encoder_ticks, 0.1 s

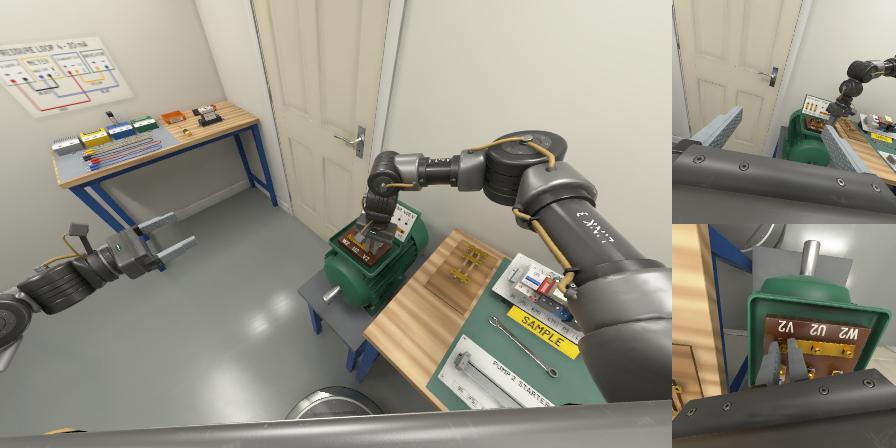R joints 90 15 -110 85 -70 3 9, 549 -135 76, -1 1 -100, 47 88 0, 12. L joints -9 50 20 120 -41 13 -119, 489 348 262, 71 -71 -7, -70 -71 5, 110. Torso joints 813. Camera 128 -3 658, 68 -3 -74, -4 -100 0
3076,2218,795,3015,1253,2077,2145,12,1943,2615,2279,3414,1580,2201,692,110,813

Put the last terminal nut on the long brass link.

3069,2217,804,3005,1242,2071,2495,0,1946,2615,2277,3413,1579,2200,692,110,813
